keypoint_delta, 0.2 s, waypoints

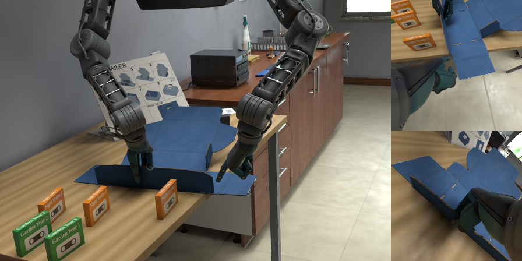R -215 609 1438, -2 99 -15, 15 15 98, 0, tips 15 34 122, 21 47 125, 5 46 123, -11 47 119. L 119 573 1318, 46 85 25, 88 -43 -17, 0, tips 26 -84 87, 27 -145 95, 5 -40 64, -10 -37 58. Base. Camera 644, -2 31 95, 100 7 0

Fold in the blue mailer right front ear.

R500505502501499499501500499t499530486i497476486m500499500r500500500 L466510491505495502505496502t500500500i500501501m500500500r500501500 B500500500
